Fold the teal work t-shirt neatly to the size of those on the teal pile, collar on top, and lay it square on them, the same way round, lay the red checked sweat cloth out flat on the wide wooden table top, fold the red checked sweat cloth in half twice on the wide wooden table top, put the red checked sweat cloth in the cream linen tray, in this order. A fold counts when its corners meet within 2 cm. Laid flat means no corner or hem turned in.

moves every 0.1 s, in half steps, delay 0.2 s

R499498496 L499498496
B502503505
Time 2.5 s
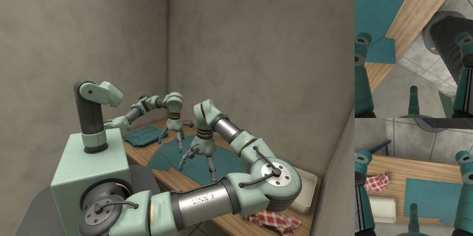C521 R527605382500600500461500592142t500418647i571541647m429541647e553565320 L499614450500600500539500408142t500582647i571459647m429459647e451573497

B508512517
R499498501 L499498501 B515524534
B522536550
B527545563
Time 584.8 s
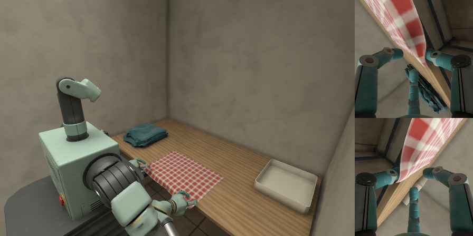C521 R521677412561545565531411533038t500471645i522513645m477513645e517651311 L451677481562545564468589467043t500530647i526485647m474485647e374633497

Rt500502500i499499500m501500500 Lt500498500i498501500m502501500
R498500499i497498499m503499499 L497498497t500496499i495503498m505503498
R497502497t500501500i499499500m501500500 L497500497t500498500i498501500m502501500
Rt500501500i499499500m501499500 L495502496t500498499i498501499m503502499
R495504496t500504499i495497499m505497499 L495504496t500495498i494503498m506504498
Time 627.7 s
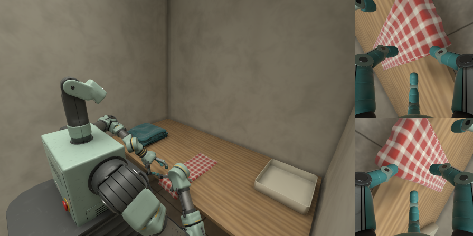C521 R506664434502573568556443560062t500461647i534520647m466519647e520660339 L480665460568573506444557440062t500539647i534480647m466481647e389607502

R482514478513500487500t500498500i502501500m498501500 L485514475512500489500t500502500i502499500m498499500
R481518476514500489500t500499500 L483516473514500489500
R479518475516500487500t500498500i502501500m498501500 L483518473516500487500t500502500i502499500
R479520478514502489500 L485520475514500486500m499499500
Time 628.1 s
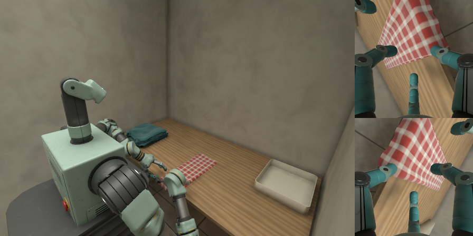C521 R504666431506569572552436556066t500459647i535520647m465520647e515664333 L478667457572569511447564444066t500541647i535480647m464480647e388613500

R479520478514502486500t500498500i502501500m498501500 L486522476514500486500t500502500i502499500m498499500
R480522481514502486500 L485522477514500486500i501499500
R480524481514500486500t500498500i502501500m498501500 L485522477514500486500t500502500i502499500m498499500
R481526482514500489500t500499500 L486524479513500487500e489542478
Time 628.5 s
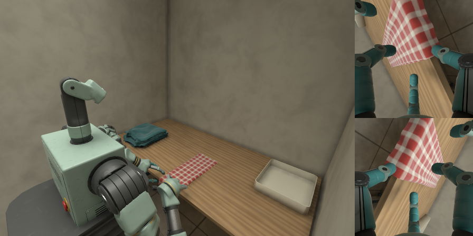C521 R500670428511562578548428550070t500457647i537521647m463521647e507668324 L476670453577562516453572450069t500543647i537479646m463479647e386623497

R484528485514500489500t500498500i502501500m498501500 L490526481514500489500t500502500i502499500m498499500
R486528489516500487500 L494528485514500489500
R489528491514500486500t500498500 L494528488516500487500t500502500i502499500m498499500
R491528495514500486500i501501500m499501500 L498528493514500486500t500501500i501499500m499499500
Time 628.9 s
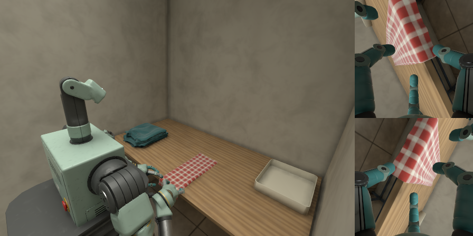C521 R498674426516554582542421544073t500455647i539522647m461522647e499669314 L474674450582554520458579456073t500545647i539478646m461478647e384631493

R496526499513500487500t500498500i502501500m498501500 L498526496514502486500t500502500i502499500m499499500
R499524502514500489500 L501524498512502489500t500501500i501499500m499499500
R502520501513500490500t500498500i502501500m498501500 L502520501510502490500t500502500i502499500m498499500
R502516501509500492500 L503514503509500492500
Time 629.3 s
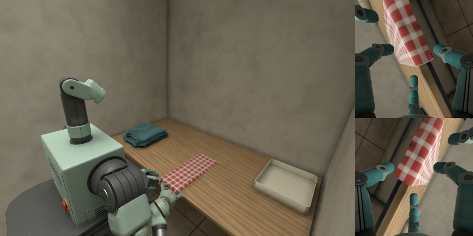C521 R497679425520547586536415538077t500453647i540523647m460523647e493669308 L474679449586546524465586463077t500547647i540477646m460477647e382637489

R502510501507500495500 L502510501
R500504500504500495500
L501500498501500498500
hold
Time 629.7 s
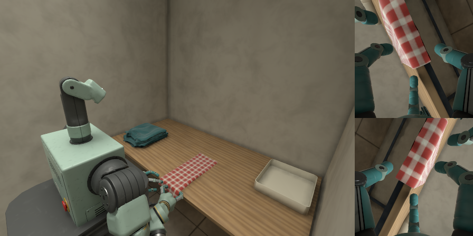C521 R497682426522541589532411533079t500452647i541524647m459524647e490669305 L474682450587541526468589467079t500548647i541476646m459476647e381640487

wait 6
L500498500
hold
hold
hold
hold
Le484512492
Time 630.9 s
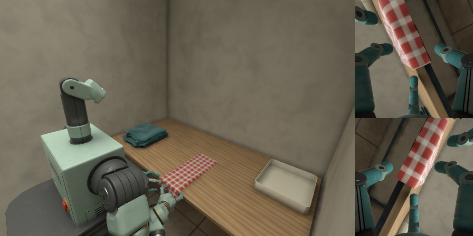C521 R497682426522540589531411533080t500452647i541524647m459524647e489669304 L475682450588541526469589467080t500548647i541476646m459476647e381640487

Le466526478
Le449538464
Le444542457
Le445542453
Le448542450
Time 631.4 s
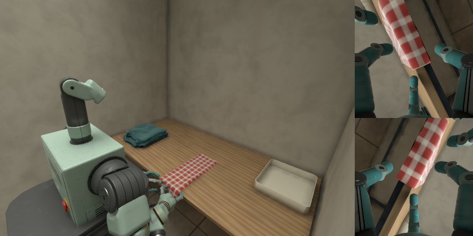C521 R497682426522540589531411533080t500452647i541524647m459524647e489669304 L475682450588541526468589467080t500548647i541476646m459476647e377644484

R500498500 Le453542447
Le456542443
Le458542440
Le461540437
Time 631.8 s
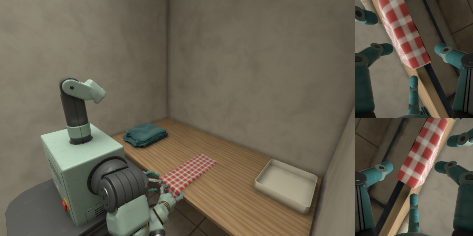C521 R497682426522540589531411533080t500452647i541524647m459524647e489669305 L475682450587541526468589467080t500548647i541476646m459476647e368651476

Le463540434
Le469538431
Le471538428
Le475536426
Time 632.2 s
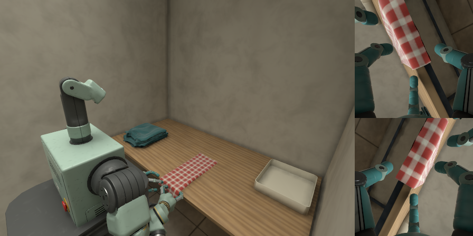C521 R497682426522540589531411533080t500452647i541524647m459524647e489669305 L475682450588541526468589467080t500548647i541476646m459476647e361658466

Le481536422
R500498500t500498500i502501500m498501500 L500498500501500498500t500502500i502499500m498499500e484532431
R503498505504500498500 L503496503505500497500e492522450
R510498510507500495500 L506496505508500494500e496512471
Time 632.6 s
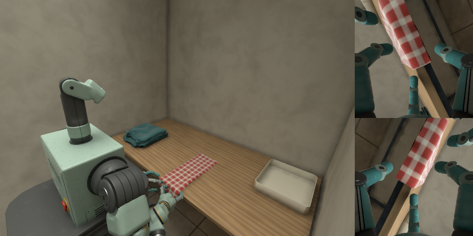C521 R497682426522540589531411533080t500452647i541524647m459524647e489669305 L475682450588541526468589467080t500548647i541476646m459476647e356664454

R511500514510500490500 L508498509510498490500e500508482
R510502513512500489500 L511502509513498487500
R508506512513500487500 L511504509514500486500
R508506512514500489500 L512506510513500487500
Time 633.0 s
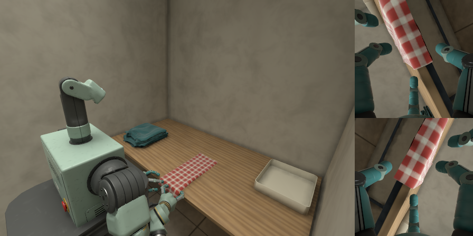C521 R498682428523537590529409530083t500450647i543525647m457525647e489670305 L476682451589537527471591470083t500550647i543475646m457475647e355667447

R510504513513500487500 L512504510512500489500
R513504516512500489500 L516502513512500489500e509512474
R515502517510500490500 L517502514510500490500e509512476
R515500517509500492500 L516500515509500492500
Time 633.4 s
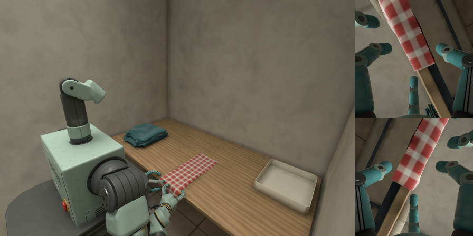C521 R500683430525528592522405523083t500450647i543525647m457525647e486671306 L478683453591528530478595477083t500550647i543475646m457475647e355668444

R516498518 L517498517
R516496518 L516498518
R516496518 L516498518
R513498516 L513498516
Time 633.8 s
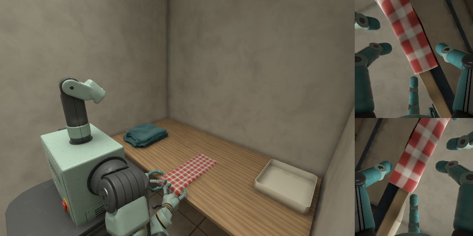C521 R503683433527522594517403518083t500450647i543525647m457525647e484672308 L481683455592522531483597482083t500550647i543475646m457475647e357670441

R510498510 L511496512
R505498507
R500498500 L500498500
R495498496t500502500i498499500m502499500 L497498495t500498500i498501500m502501500
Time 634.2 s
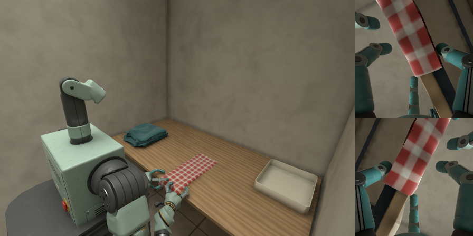C521 R506683436527522594517403518083t500450647i543525647m457525647e487672311 L484683458592522531483597482083t500550647i543475646m457475647e359670443

R492498491t500506499i493496499m507496499 L494498492t500494499i493504499m507504499
R489496488t500501500i499500500m501500500 L490496490t500499500i499500500m501500500
R489494486t500504500i495497500m505497500 L487494487t500496500i495503500m505503500
R487492484t500501500i499499500m501499500 L484492485t500499500i499501500m501501500
